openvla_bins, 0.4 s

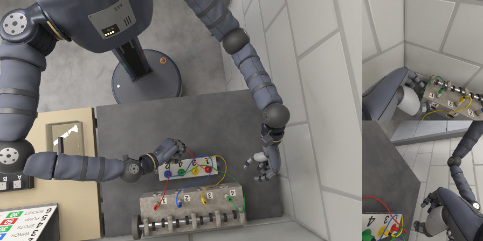R -1 127 857, 66 33 67, 36 -93 11, 22, tips 15 21 125, 15 73 126, 6 43 74, -10 41 65, -21 39 60. L 242 177 766, -52 56 64, -69 -72 7, 22, tips 15 -21 124, 15 -73 125, 6 -43 74, -10 -40 66, -22 -39 59. Base. Camera 1056, 0 -12 -99

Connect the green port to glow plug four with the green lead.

128 128 128 128 128 128 58 128 128 128 128 128 128 128 128 128 128 128 128 128 128 128 127 128 128 128 128 128 58 128 128 128 128 128 128 128 128 128 128 128 128 128 128 128 128 128 128
